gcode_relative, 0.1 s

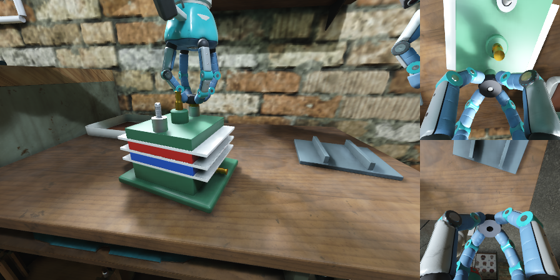R 405 -211 167, 0 0 -100, -64 -77 0, 22, tips 0 -17 122, 17 0 121, 0 18 122, -18 0 121. L 458 97 137, 0 1 -100, -66 75 1, 25, tips 0 19 122, 19 0 122, 0 -19 122, -20 0 122. Base. Head 10 22. Camera 171 16 171, 91 16 -38, 18 -98 0

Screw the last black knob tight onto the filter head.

T1 G91 G1 X-0.6 Y8.0 Z0.1 A0.0 B0.1 C0.5 S7.6
T2 G91 G1 X0.0 Y0.0 Z0.0 A0.0 B0.0 C0.0 S29.3
T2 M100 (thumb) 0.0 1.9 0.4
T2 M100 (index) 1.7 0.0 0.4
T2 M100 (middle) 0.0 -1.8 0.5
T2 M100 (ring) -1.0 0.0 0.4
